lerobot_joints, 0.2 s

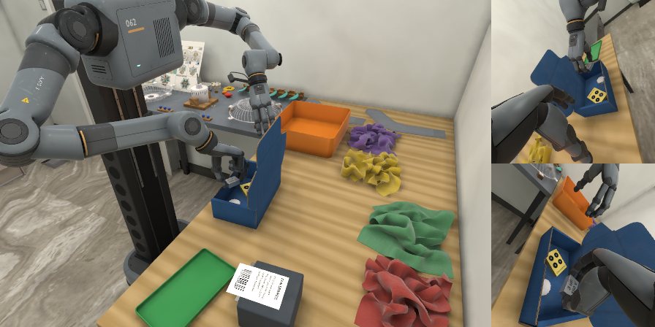R joints 18 61 -59 129 26 -47 4, 434 -102 116, 22 -13 -97, 41 91 -3, 34, tips 17 22 123, 26 72 124, 6 72 124, -14 42 56. L joints 11 77 -35 124 -111 36 164, 408 147 174, 14 1 -99, -55 83 -7, 93, tips 16 8 123, 29 -101 125, 6 -102 125, -17 -101 122. Torso joints 772. Base. Camera 828 -689 639, -42 72 -55, 88 48 -4
{"right_j1.pos": 17.9, "right_j2.pos": 60.7, "right_j3.pos": -59.0, "right_j4.pos": 129.1, "right_j5.pos": 26.3, "right_j6.pos": -46.6, "right_j7.pos": 4.3, "right_grip.pos": 35, "right_thumb_x.pos": 17.4, "right_thumb_y.pos": 21.7, "right_thumb_z.pos": 123.3, "right_index_x.pos": 25.8, "right_index_y.pos": 71.8, "right_index_z.pos": 124.5, "right_middle_x.pos": 5.6, "right_middle_y.pos": 71.7, "right_middle_z.pos": 124.3, "right_ring_x.pos": -13.5, "right_ring_y.pos": 42.4, "right_ring_z.pos": 56.1, "left_j1.pos": 10.5, "left_j2.pos": 77.2, "left_j3.pos": -34.5, "left_j4.pos": 124.4, "left_j5.pos": -111.1, "left_j6.pos": 36.5, "left_j7.pos": 164.4, "left_grip.pos": 97, "left_thumb_x.pos": 16.3, "left_thumb_y.pos": 8.1, "left_thumb_z.pos": 123.3, "left_index_x.pos": 28.6, "left_index_y.pos": -101.3, "left_index_z.pos": 124.7, "left_middle_x.pos": 5.6, "left_middle_y.pos": -101.8, "left_middle_z.pos": 124.7, "left_ring_x.pos": -17.5, "left_ring_y.pos": -101.4, "left_ring_z.pos": 121.5, "t1.pos": 771.5, "forward.pos": 0.0, "left.pos": 0.0, "turn_left.pos": 0.0}

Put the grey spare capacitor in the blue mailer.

{"right_j1.pos": 17.8, "right_j2.pos": 60.7, "right_j3.pos": -58.9, "right_j4.pos": 129.0, "right_j5.pos": 26.4, "right_j6.pos": -46.6, "right_j7.pos": 4.4, "right_grip.pos": 19, "right_thumb_x.pos": 18.7, "right_thumb_y.pos": 32.7, "right_thumb_z.pos": 121.2, "right_index_x.pos": 25.8, "right_index_y.pos": 65.9, "right_index_z.pos": 123.5, "right_middle_x.pos": 5.6, "right_middle_y.pos": 67.1, "right_middle_z.pos": 123.2, "right_ring_x.pos": -13.4, "right_ring_y.pos": 42.3, "right_ring_z.pos": 56.2, "left_j1.pos": 10.5, "left_j2.pos": 77.2, "left_j3.pos": -34.5, "left_j4.pos": 124.3, "left_j5.pos": -110.9, "left_j6.pos": 36.4, "left_j7.pos": 164.2, "left_grip.pos": 97, "left_thumb_x.pos": 16.4, "left_thumb_y.pos": 7.7, "left_thumb_z.pos": 123.6, "left_index_x.pos": 28.9, "left_index_y.pos": -101.3, "left_index_z.pos": 124.7, "left_middle_x.pos": 5.6, "left_middle_y.pos": -102.0, "left_middle_z.pos": 124.7, "left_ring_x.pos": -17.9, "left_ring_y.pos": -101.5, "left_ring_z.pos": 121.5, "t1.pos": 771.5, "forward.pos": 0.0, "left.pos": 0.0, "turn_left.pos": 0.0}
